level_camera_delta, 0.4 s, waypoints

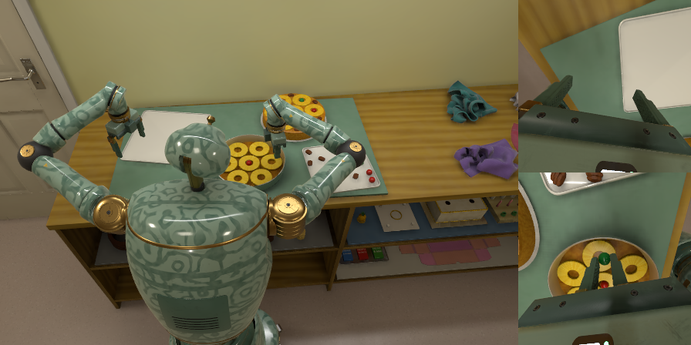R 48 987 982, 2 100 -1, 18 -2 -98, 21. L -477 910 960, -1 100 0, 48 0 88, 110. Base. Camera 1078, -1 75 67, 100 2 0

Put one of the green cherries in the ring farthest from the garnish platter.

R351503504500491501499 L500500500500500500500 B500500500
